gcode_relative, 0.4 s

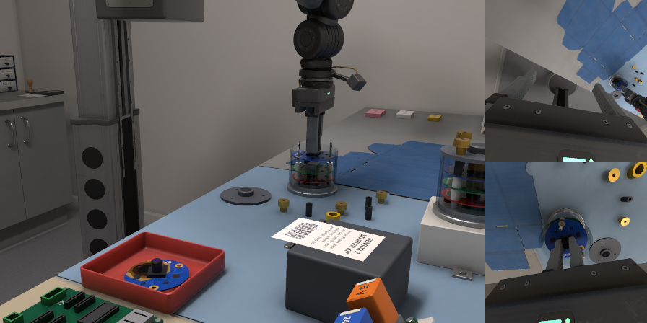R 490 -336 913, 0 0 -100, -26 -97 0, 13. L 626 91 1248, 0 0 -100, 0 -100 0, 110. Base. Camera 515 -1281 1130, -17 95 -26, 98 18 1

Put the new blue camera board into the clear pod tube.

T1 G91 G1 X0.3 Y-0.4 Z-9.6 A0.0 B0.0 C0.0 S8.6
